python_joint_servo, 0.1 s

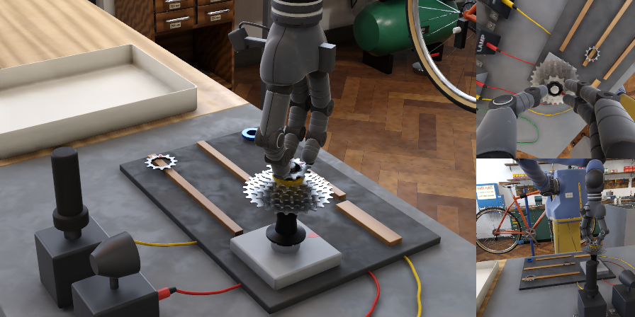R joints 115 26 -120 88 -72 23 -52, 865 -168 172, 0 0 -100, -93 -36 0, 29, tips 0 -26 177, 15 25 178, -15 25 178. Torso joints 680. Camera 1470 461 630, -56 -68 -47, -78 63 1
arm.servo_j([2.010, 0.454, -2.095, 1.531, -1.265, 0.404, -0.903])
arm.gripper.move(0.029)
arm.move_thumb(0.000, -0.026, 0.177)
arm.move_index(0.015, 0.025, 0.178)
arm.move_middle(-0.015, 0.025, 0.178)
torso.move(0.680)

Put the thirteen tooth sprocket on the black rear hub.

arm.servo_j([2.006, 0.453, -2.095, 1.529, -1.262, 0.400, -0.902])
arm.gripper.move(0.014)
arm.move_thumb(0.000, -0.014, 0.173)
arm.move_index(0.015, 0.016, 0.176)
arm.move_middle(-0.015, 0.016, 0.176)
